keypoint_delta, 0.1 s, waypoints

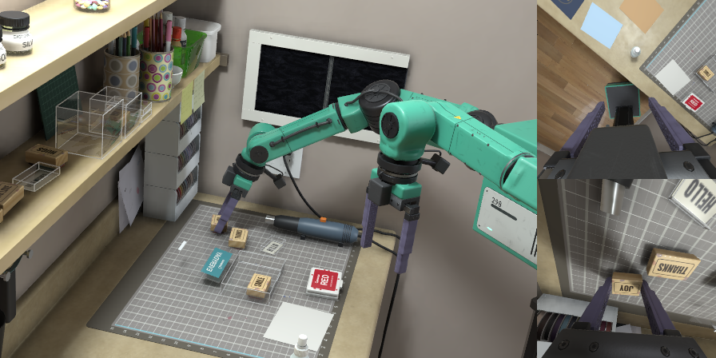R -14 959 1865, -34 94 1, -2 0 -100, 49. L 262 693 1291, 0 100 0, -53 0 85, 80. Camera 981, 4 41 91, 99 -10 0

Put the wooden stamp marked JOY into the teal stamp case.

R500488501499500488499500509 L500500500500501500500501500
